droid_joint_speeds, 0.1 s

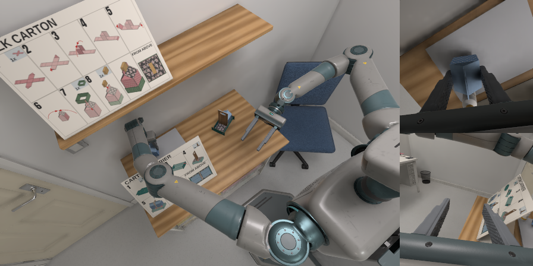R joints 87 45 -101 128 -30 21 -75, 402 48 309, -25 93 -27, 97 26 0, 70. L joints 87 33 -109 41 -76 74 -15, 780 444 87, 0 0 -100, -37 -93 0, 56. Torso joints 787. Base. Camera 182 366 1100, 44 -18 -88, -56 -82 -11

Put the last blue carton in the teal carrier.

[0.00, 0.00, 0.01, -0.01, 0.00, 0.01, 0.00, 0.45, 0.18, 0.09, -0.03, 0.88, -0.17, -0.08, 0.37, 0.58, -0.001, 0.000, 0.000, 0.00]
